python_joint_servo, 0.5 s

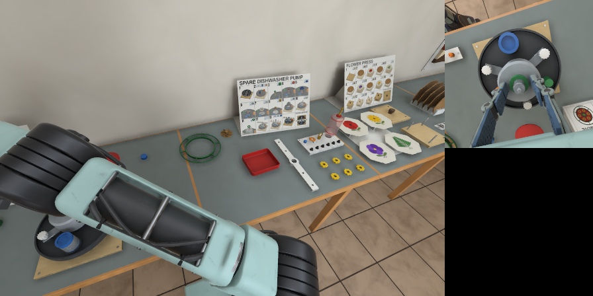R joints -58 56 -16 57 14 69 43, 439 504 161, -1 0 -100, -1 100 0, 52. Torso joints 439. Base. Camera -3 109 728, 67 -22 -71, -31 -95 0
arm.servo_j([-1.015, 0.978, -0.271, 0.996, 0.244, 1.205, 0.757])
arm.gripper.move(0.052)
torso.move(0.439)
base.move(0.000, 0.000, 0.000)

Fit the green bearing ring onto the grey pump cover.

arm.servo_j([-1.018, 0.914, -0.291, 1.014, 0.245, 1.253, 0.742])
